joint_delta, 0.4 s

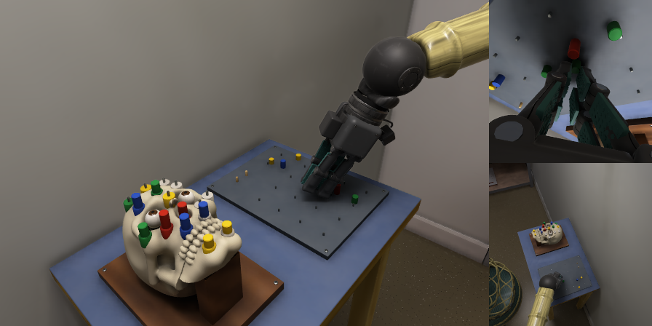R joints 118 59 61 132 -90 -53 18, 601 -145 32, 25 35 -91, -81 59 0, 10. Torso joints 461. Camera 240 244 414, 71 -46 -54, -57 -82 -5

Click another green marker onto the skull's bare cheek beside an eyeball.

R515492511499522489503490
